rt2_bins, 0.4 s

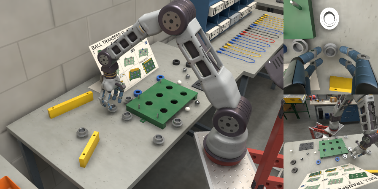R 774 -288 59, 0 0 -100, 66 75 0, 47, tips 18 -31 147, 18 31 147, -18 31 147, -18 -31 147. Base. Camera 692 813 892, -5 -81 -58, -100 5 1

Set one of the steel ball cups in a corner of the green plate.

0 128 128 114 128 128 128 181 128 129 128 128 126 128 128 126 128 128 130 128 128 128 128
